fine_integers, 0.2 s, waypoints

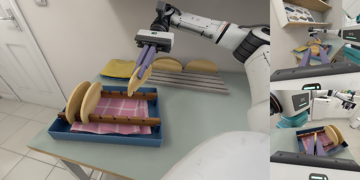R 397 -257 143, -31 76 -57, 93 38 0, 7. L 492 178 179, -13 -99 -1, -99 13 0, 35. Base. Head -37 38. Camera 139 -52 333, 63 -47 -61, -60 -80 0
39734,-25713,14262,-12610,-18781,-6575,748,49240,17763,17929,11182,-12722,11067,3473,0,0,0,-6438,6619

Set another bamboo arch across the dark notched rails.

40069,-21181,14374,-11054,-19496,-5827,49,49240,17780,17921,11159,-12699,11084,3473,0,-1,1,-6438,6616
